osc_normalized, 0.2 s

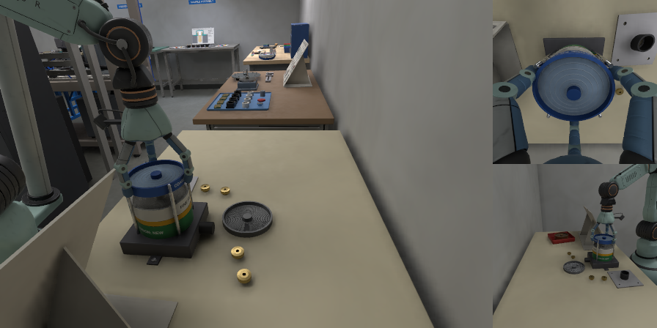R 293 56 152, -1 0 -100, 59 81 0, 113, tips 0 -67 148, 56 31 147, -56 31 147. Base. Camera 500 -430 431, -4 88 -47, 100 2 -5

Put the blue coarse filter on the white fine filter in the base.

[0.001, 0.000, -0.114, 0.000, 0.000, 0.000, -0.38, 0.000, 0.000, 0.000, 0.000, 0.000, 0.000, 0.000, 0.000, 0.000, 0.000, 0.000, 0.000]
